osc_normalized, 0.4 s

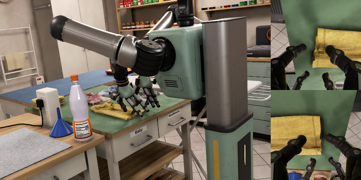R 393 -50 916, 10 21 -97, -100 2 -9, 34, tips 0 -27 145, 23 98 133, 0 25 147, -23 103 129. L 384 51 910, 8 -21 -98, 100 1 8, 34, tips 0 27 145, 23 -103 129, 0 -25 146, -23 -103 129. Base. Camera -607 1011 1347, 68 -70 -24, -73 -67 -10

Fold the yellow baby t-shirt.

[-0.015, 0.000, -0.137, -0.006, -0.004, 0.006, 0.46, 0.000, 0.000, 0.000, 0.000, 0.000, 0.000, 0.000, 0.000, 0.000, 0.000, 0.000, 0.000, 0.019, 0.007, -0.111, -0.006, -0.008, -0.001, 0.45, 0.000, 0.000, 0.000, 0.000, 0.000, 0.000, 0.000, 0.000, 0.000, 0.000, 0.000, 0.000, 0.000, 0.000, 0.000]
